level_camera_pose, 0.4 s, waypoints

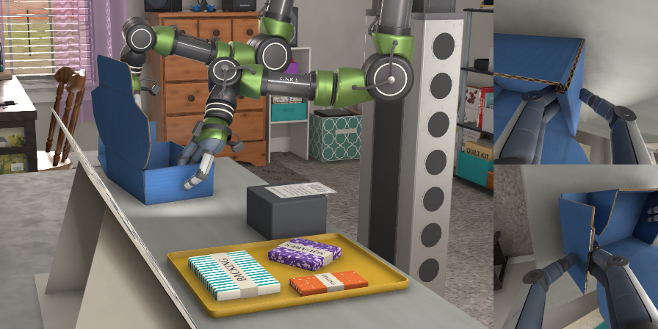R -287 358 1798, 4 88 -47, 51 -42 -75, 0, tips 0 -5 143, 12 9 146, -12 9 147. L -126 416 1541, -48 88 -2, 39 19 -90, 3, tips 0 12 142, 12 -8 145, -12 -8 145. Base. Camera 454, 0 24 97, 100 -1 0
R428589699504588453551458425000t500500500i500500500m500500500 L469604635452588498539519410003t500500500i500500500m500500500 B500500500

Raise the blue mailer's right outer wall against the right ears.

R437584684478595477551491414001t500527482i500473485m500471483 L469605635452588498538519410000t500475486i500524487m500524487
